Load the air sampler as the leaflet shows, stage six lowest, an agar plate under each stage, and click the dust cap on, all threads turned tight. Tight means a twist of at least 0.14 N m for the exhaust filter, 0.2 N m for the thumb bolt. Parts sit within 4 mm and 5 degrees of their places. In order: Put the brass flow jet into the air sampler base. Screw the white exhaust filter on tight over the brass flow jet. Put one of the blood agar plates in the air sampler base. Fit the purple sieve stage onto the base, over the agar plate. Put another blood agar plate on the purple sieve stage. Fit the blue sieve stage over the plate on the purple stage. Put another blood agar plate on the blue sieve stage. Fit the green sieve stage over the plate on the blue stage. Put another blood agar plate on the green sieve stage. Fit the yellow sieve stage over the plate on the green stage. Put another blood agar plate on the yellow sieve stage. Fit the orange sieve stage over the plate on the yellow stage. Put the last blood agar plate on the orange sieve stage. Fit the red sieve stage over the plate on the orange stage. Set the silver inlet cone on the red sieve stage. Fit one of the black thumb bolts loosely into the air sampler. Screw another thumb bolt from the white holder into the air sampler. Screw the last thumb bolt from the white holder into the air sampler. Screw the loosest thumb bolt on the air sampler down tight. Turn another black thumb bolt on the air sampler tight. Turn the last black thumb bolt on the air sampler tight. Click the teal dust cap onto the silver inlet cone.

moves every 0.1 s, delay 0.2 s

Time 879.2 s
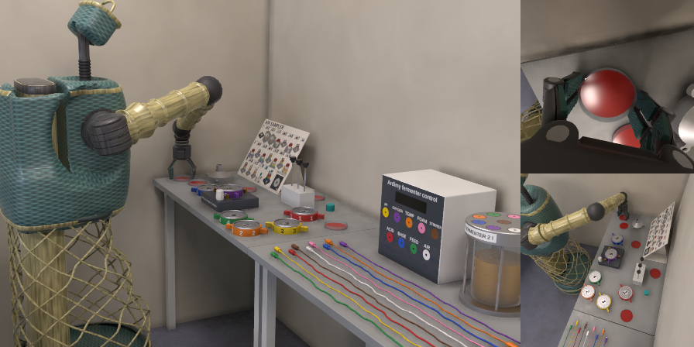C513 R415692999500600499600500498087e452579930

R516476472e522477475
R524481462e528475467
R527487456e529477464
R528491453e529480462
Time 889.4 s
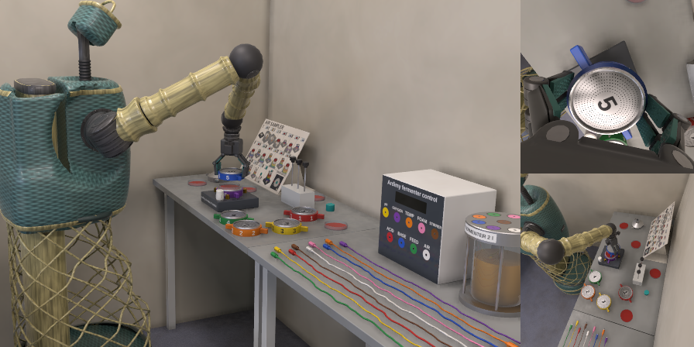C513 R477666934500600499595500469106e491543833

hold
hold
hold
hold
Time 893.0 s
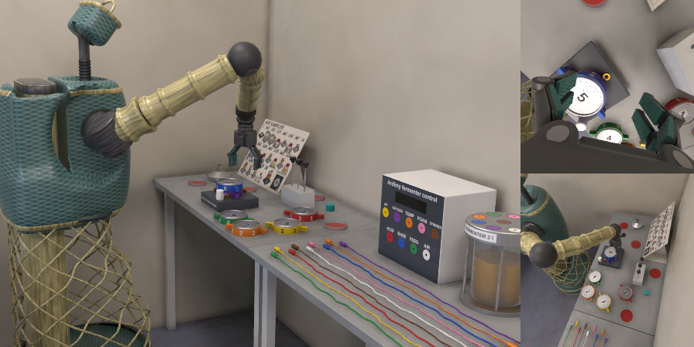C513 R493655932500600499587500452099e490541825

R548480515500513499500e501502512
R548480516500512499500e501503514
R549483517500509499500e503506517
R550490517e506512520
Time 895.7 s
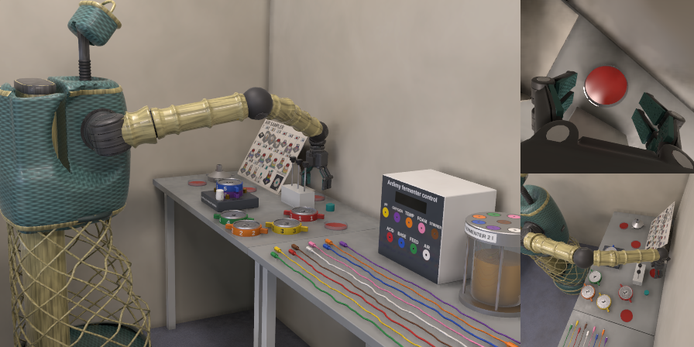C513 R565682955500600500572500431099e500582862

R499520501
R499519501
R499516500
R500511500
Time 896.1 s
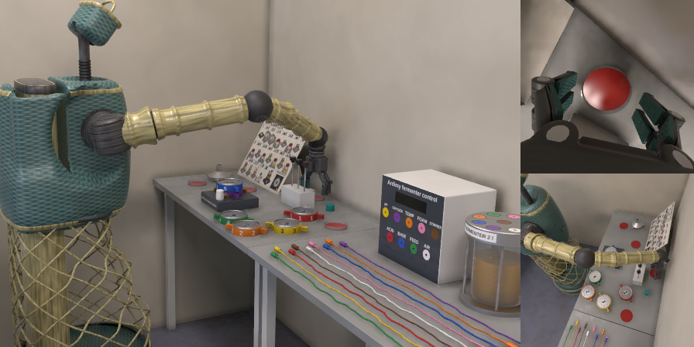C513 R564688955500600500572500431099e501585863

R500505500
hold
hold
R500500499500500500485
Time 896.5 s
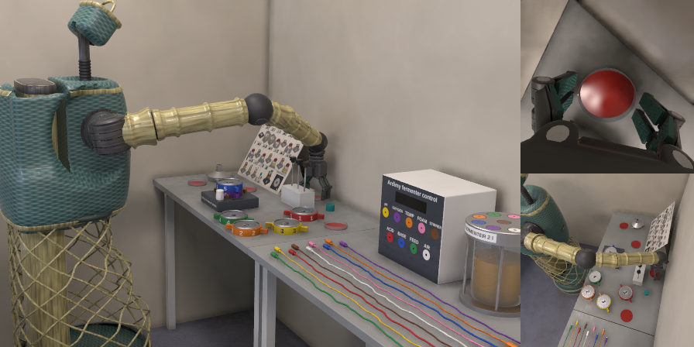C513 R564692955500600500572500431099e501587864

hold
R500500500
hold
hold
R499499500500500500497
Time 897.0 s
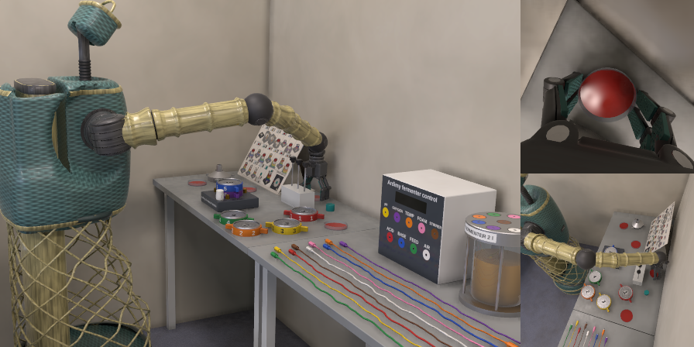C513 R564693955500600500572500431086e501587864

hold
R500500500
hold
R500498500
R500490500
R499480500e500490496
R497466500e499481493
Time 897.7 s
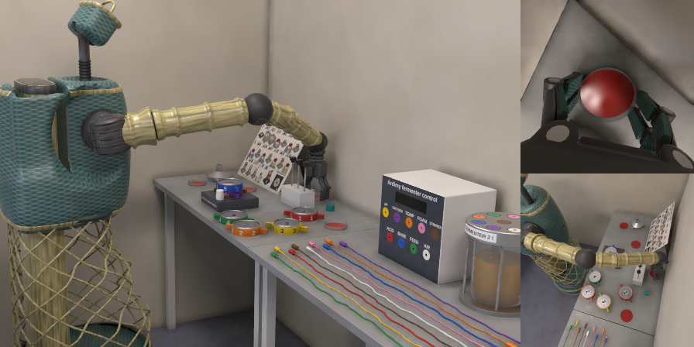C513 R564692955500600500572500431086e501587864

R495455499e498474490
R493448499e496469489
R491447498e495468489
R489447497499500500500e494468488
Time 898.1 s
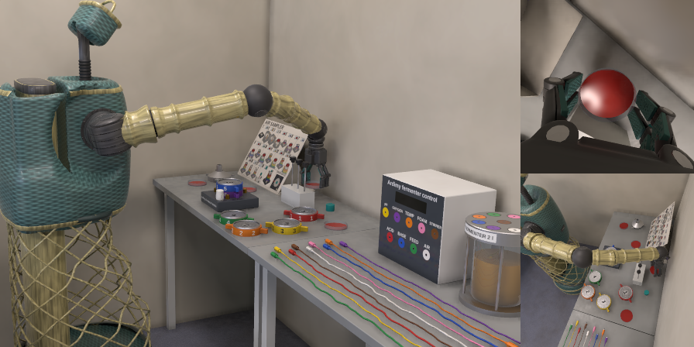C513 R563676955500600500572500431086e500579860

R485449496e493468486
R479451495e492467483
R473455492
R464465490
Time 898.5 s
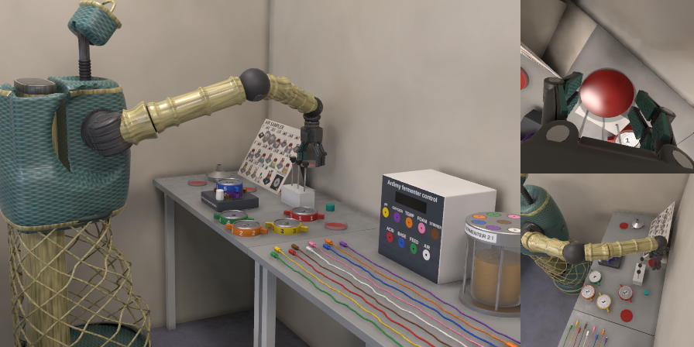C513 R558653953501600499572499431086e498565854

R456477488e491471474
R451490486e492476471
R448499485e493480475
R448505485e493483478
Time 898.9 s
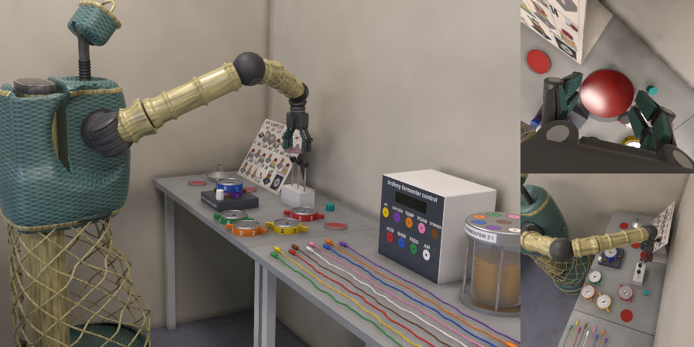C513 R541640949501600499572499431086e493550844

R448510486e494486482
R449515487e495489485
R451519487e496492489
R452522486e496493492
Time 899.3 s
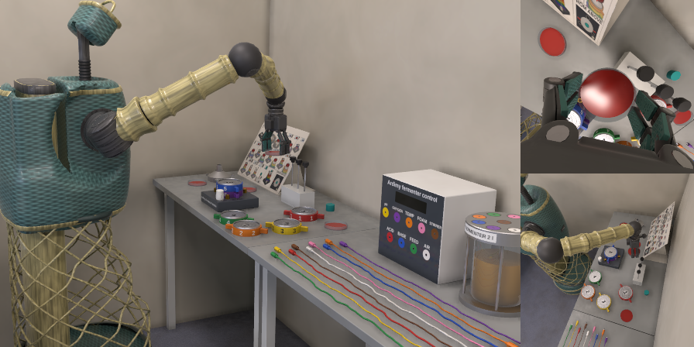C513 R519643942501600499572499431086e490542834

R452524486e497494495
R453524487e497495498
R455522488e497496501
R462519490e498497502
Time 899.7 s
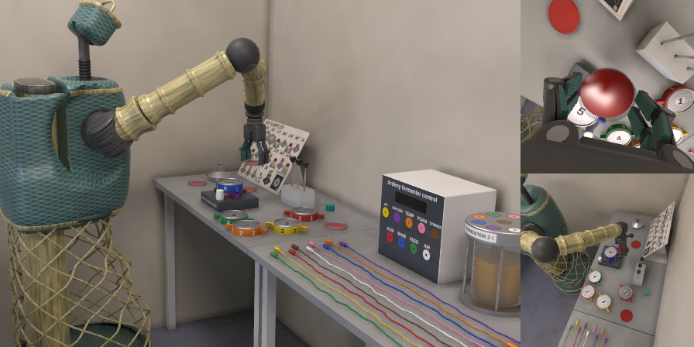C513 R498652936501600499572499431086e488538830

R470515492
R479510494
R487506496
R494503499
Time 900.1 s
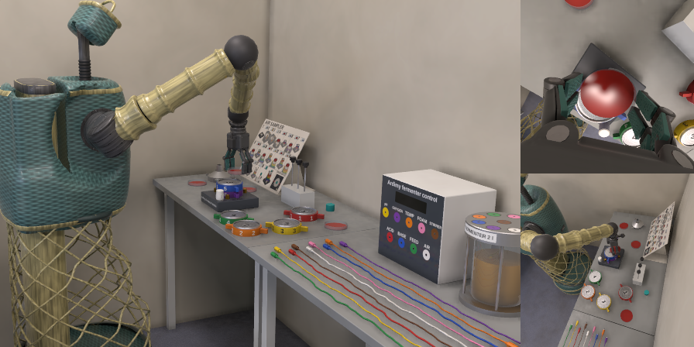C513 R482660932501600499572499431086e487536831

R498501500
hold
hold
hold
hold
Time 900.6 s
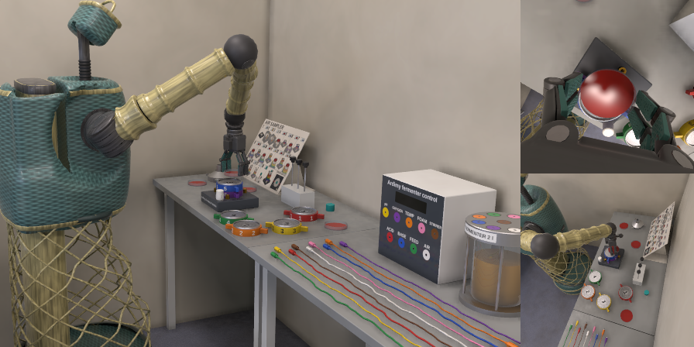C513 R480661932501600499572499431086e486535832

hold
R494501494
R489502489
R489505488e500500492
R490509490
R495511494
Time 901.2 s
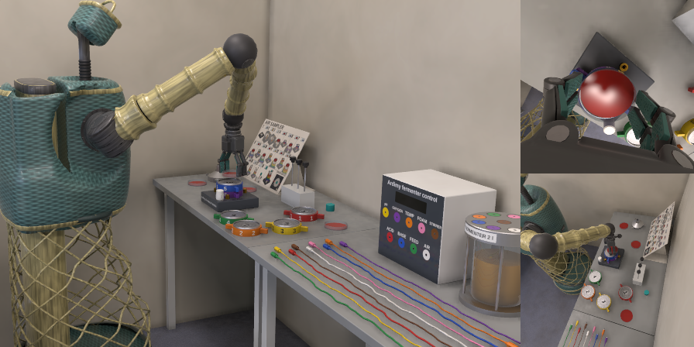C513 R478662929501600499572499431086e486534831

R498510499
R499509500
R500508500
hold
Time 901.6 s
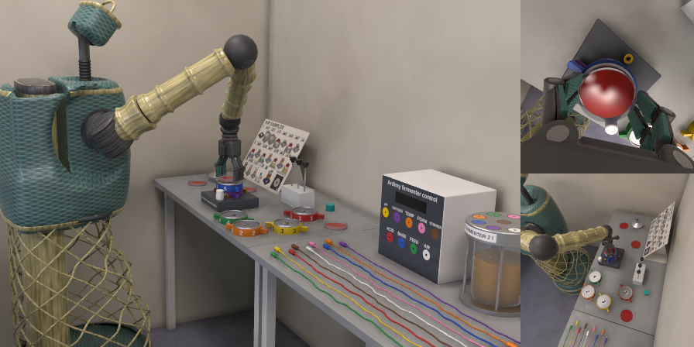C513 R475666926501600499572499431086e486535831

R500501501501500500500
hold
hold
R500500500500500500510
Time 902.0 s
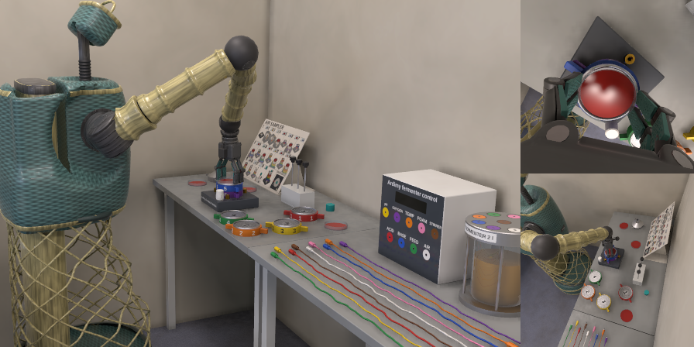C513 R475668926501600500572499431086e487536832

hold
hold
hold
R499499500
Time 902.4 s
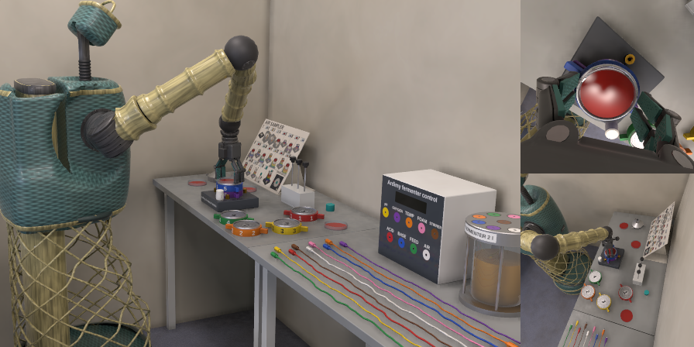C513 R475668926501600500572499431096e487536832

R499492500
R500484498500500500516e497495489
R501482485500503500500e496493477
R503486471500506500500e495492466
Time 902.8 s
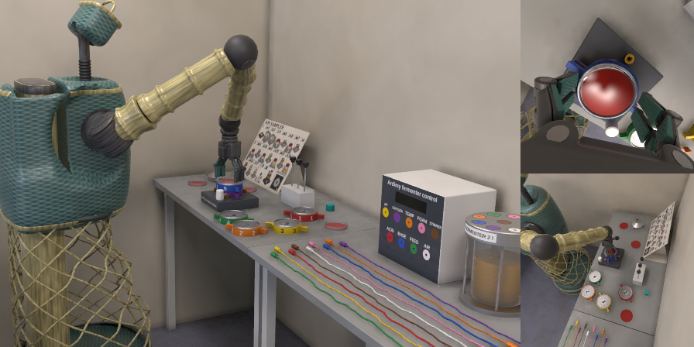C513 R475666926501600500572499431096e486535831

R504495459500507500500e495495459
R505504453500509501500e495499456
R505507451500509500500e493501456
R505508451499509500500e493503456
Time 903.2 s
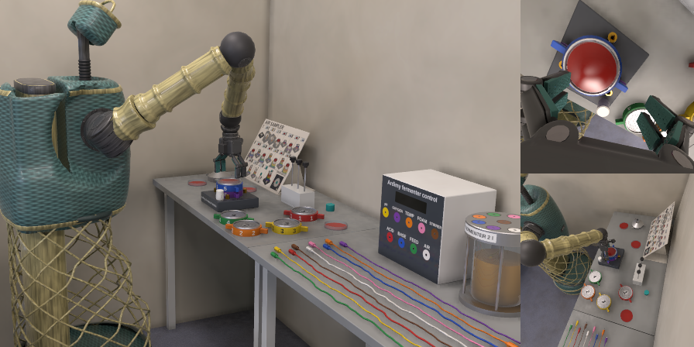C513 R477662912501600500566500425112e484532817

R504513453499509500500e494506459
R504519455499509500500e496509463
R505524457499508500500e498512468
R505525461499507500500e498512472
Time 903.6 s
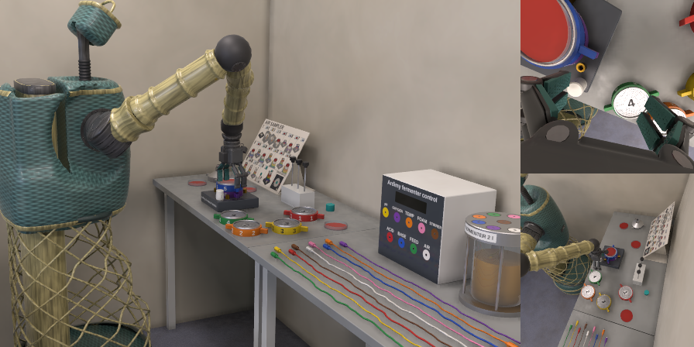C513 R479667891501600500555500416112e482534797

R503522468499506500500e499511479
R502517476499505500500e499509484
R502512484499504500500e500506490
R501507490
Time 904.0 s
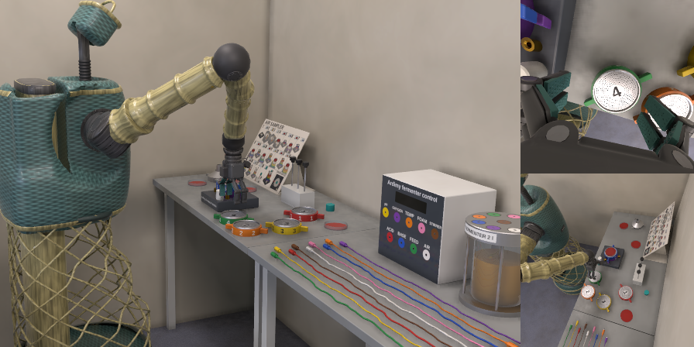C513 R480677875500600500546500411112e481540784

R500503495
hold
hold
hold
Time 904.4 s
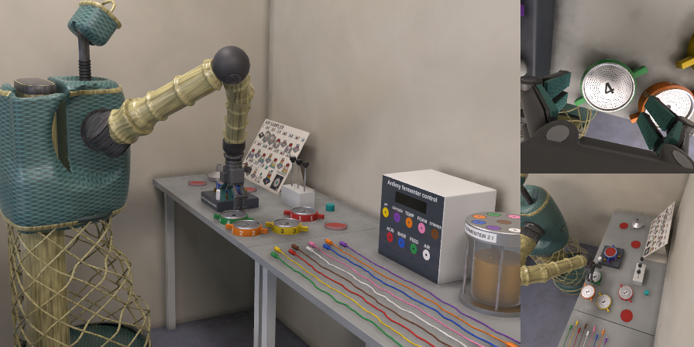C513 R481680871500600499544499410112e480542780

hold
R501508500
R502516499
R501519499
R500517500e509510507
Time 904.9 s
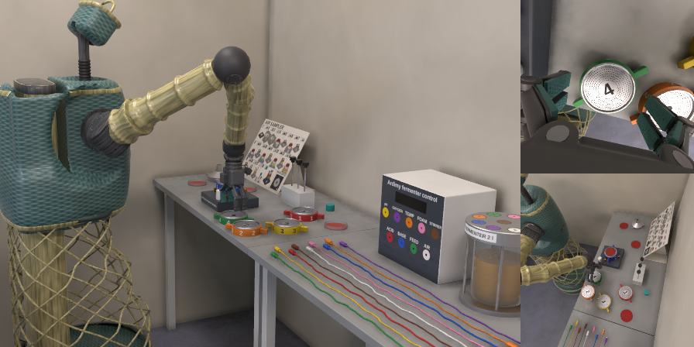C513 R481682871500600499544499410112e481542781

R500515500e508510506
R500513500e506508506
R500511501e505506505
R499509501500501500500
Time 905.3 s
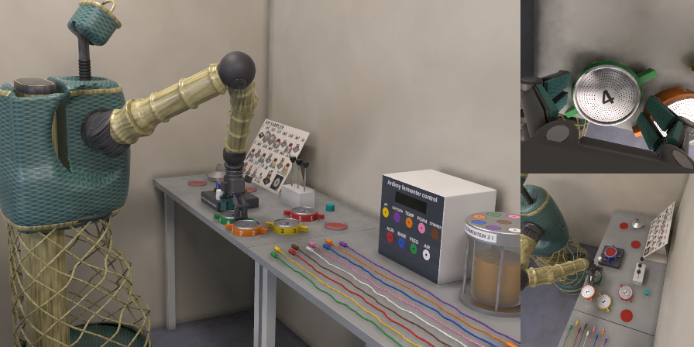C513 R481690870500600499544499410112e485546785

R499505500
R500501500
hold
hold
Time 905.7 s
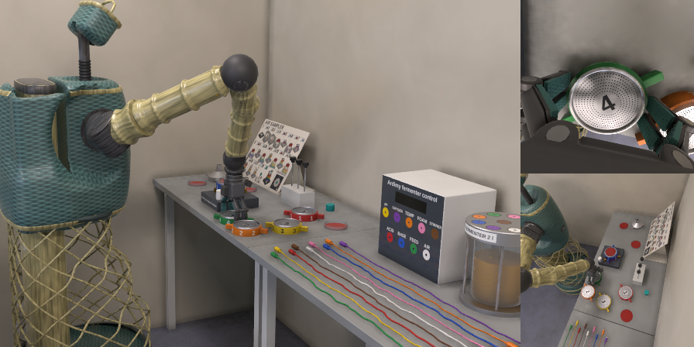C513 R481693870500600499543499410112e487548787

R500500500500500500486
hold
hold
hold
hold
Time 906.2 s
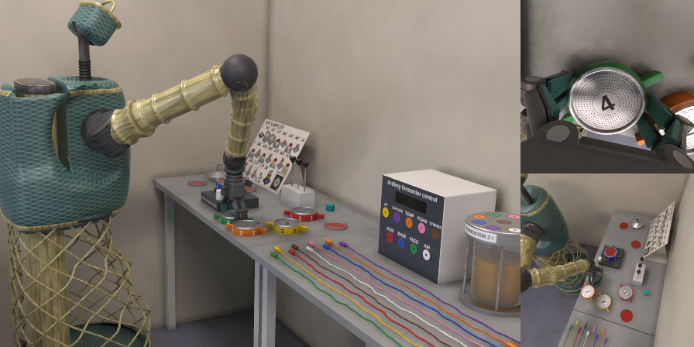C513 R482693870500600499543499410106e487548787

hold
R499500501500500500490
hold
R500500500
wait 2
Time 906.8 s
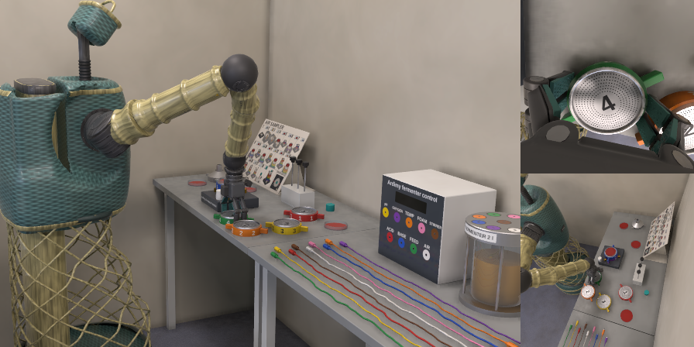C513 R481693870500600499543499410106e487548787

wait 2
R500491501
R500481502
R499470508500503500500e489485494
R499462515500507500500e488481498
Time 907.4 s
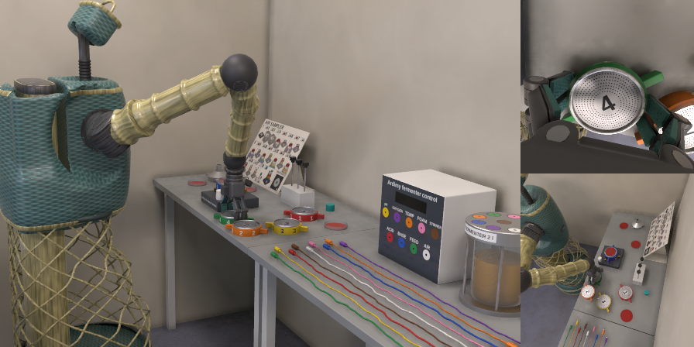C513 R482692870500600499543499410105e486548786

R500459523499510500500e489478507
R500459530500512500500e491478515
R499465535500514500500e494478524
R499471539500516500500e497480532
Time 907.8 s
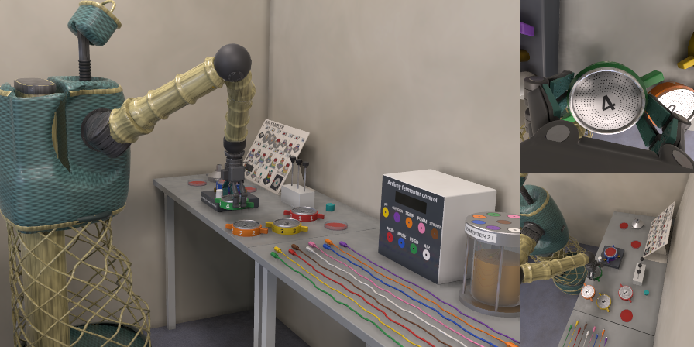C513 R482676877500600499534499406105e481539786

R500478541500517500500e499484538
R500484541500517500500e501487539
R500490541501517500500e501490540
R501494541501517500500e501492541
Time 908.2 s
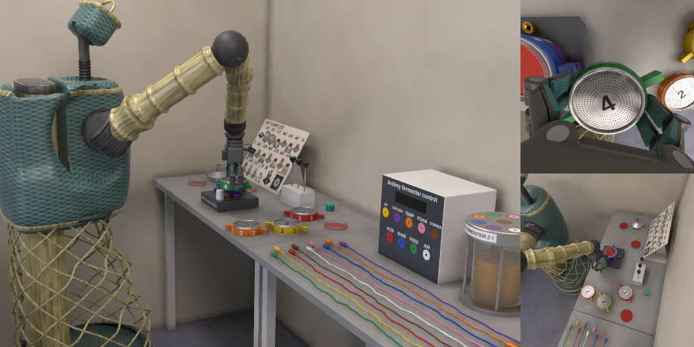C513 R482663893500600498511498401105e479530800

R501496540501517500500e500493541
R500497538501517500500e499494539
R499498532501514500500e498496533
R500498525500510500500e498498525
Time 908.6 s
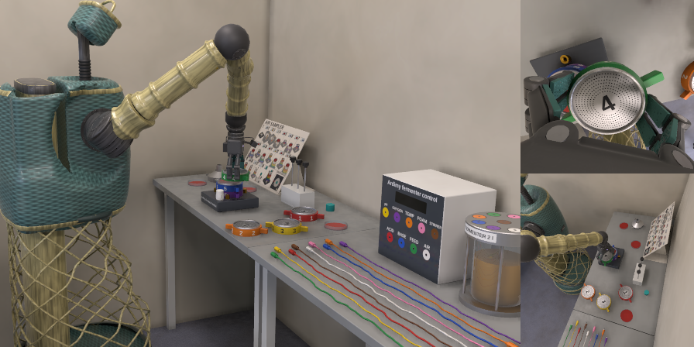C513 R482660911500600499484499401105e480526818

R501498517500507500500e499499517
R500499511501505500500e499499510
Re499499504
hold
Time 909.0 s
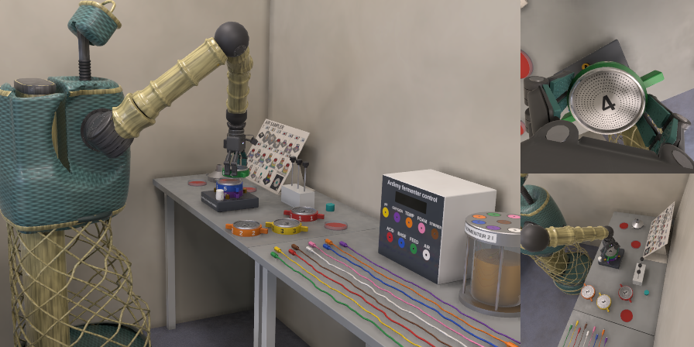C513 R482660923500600498468498405105e479525830

hold
R500499500
hold
hold
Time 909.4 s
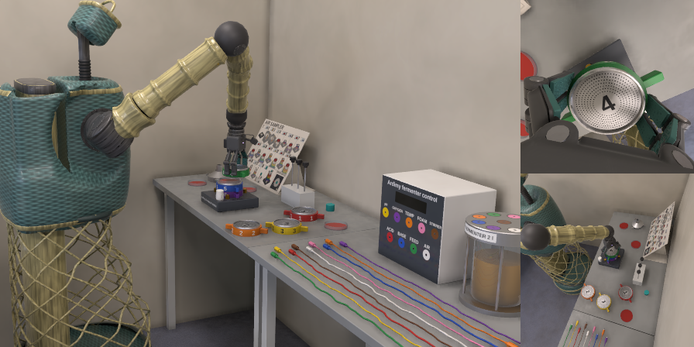C513 R482660924500600499466500406105e479524831

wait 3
R491501503
R484502505
R484505505e497498512
R488509504e500502511
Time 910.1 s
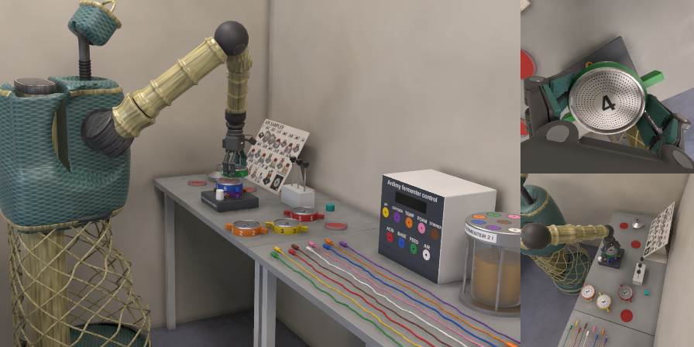C513 R479660925500600499466499406105e478524832

R494512502e502504510
R498511501e503504507
R499508500e503504505
R499507500e502503505
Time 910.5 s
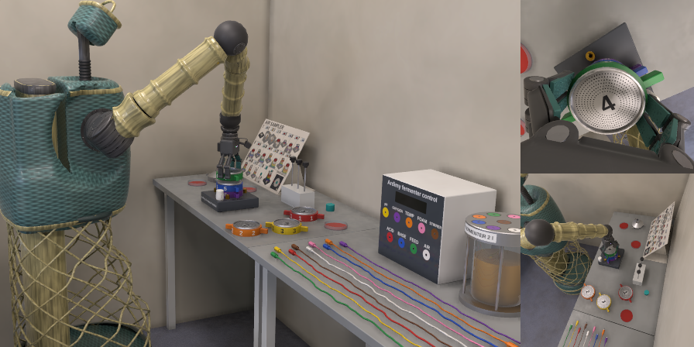C513 R475665926500600499466499406105e478524838

R500508500e502503505
R500507500e502504504
R500504500e501502502
Re500500501
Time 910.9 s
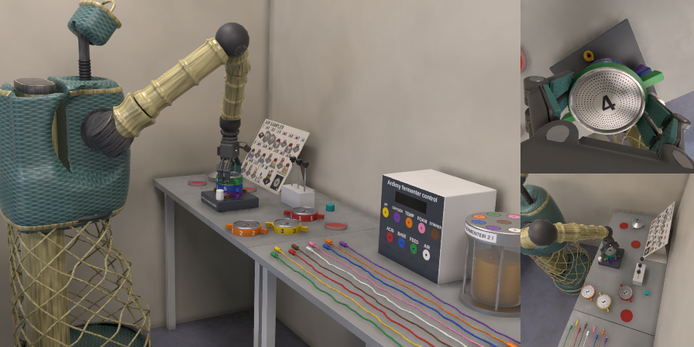C513 R475668926500600499466499406105e479526840

hold
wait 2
R500500500500501500510
hold
hold
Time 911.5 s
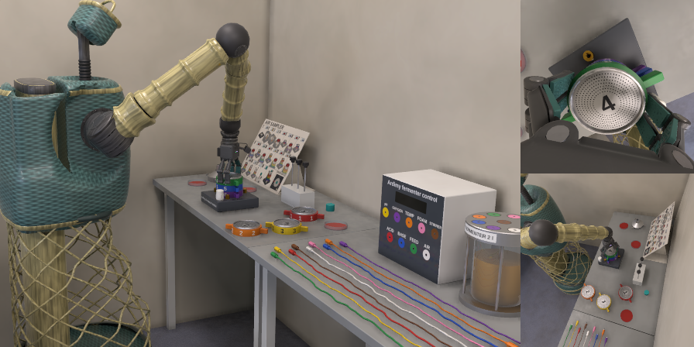C513 R475669926500600500466500406105e479526840

hold
R499495500
R499486500e496495492
R497477506500498500487e495493491
